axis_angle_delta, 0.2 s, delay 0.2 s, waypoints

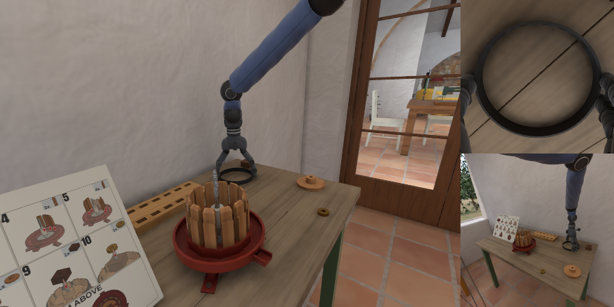R 694 -734 26, 0 0 -100, -94 -35 0, 148, tips 0 -86 178, 15 85 179, -15 85 179. Base. Camera 427 132 418, 30 -90 -31, -95 -30 -5

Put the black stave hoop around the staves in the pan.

position: -1.8 8.9 10.0; gripper: 13.3; thumb: 0.0 1.7 0.4; index: 0.0 -1.2 0.4; middle: 0.0 -1.4 0.3
base: 0.0 0.0 0.0
